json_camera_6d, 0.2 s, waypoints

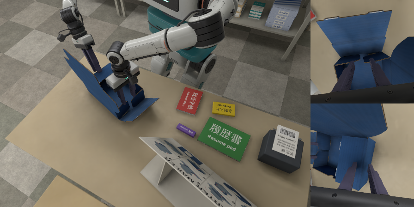R -284 -167 1014, 30 80 51, -64 -23 74, 33. L -119 -26 913, 3 56 83, -70 61 -38, 46. Base. Camera 823, -6 -55 -83
{"right": {"position": [-0.284, -0.167, 1.014], "rotation": [-0.710, 0.550, -0.439, -0.635, -0.231, 0.737], "gripper": 0.033}, "left": {"position": [-0.119, -0.026, 0.913], "rotation": [0.715, 0.570, -0.406, -0.699, 0.605, -0.381], "gripper": 0.046}, "base": [0.000, 0.000, 0.000]}

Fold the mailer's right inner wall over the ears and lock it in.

{"right": {"position": [-0.276, -0.146, 1.034], "rotation": [-0.706, 0.556, -0.438, -0.700, -0.456, 0.549], "gripper": 0.029}, "left": {"position": [-0.117, -0.017, 0.922], "rotation": [0.715, 0.566, -0.410, -0.697, 0.619, -0.362], "gripper": 0.047}, "base": [0.000, 0.000, 0.000]}
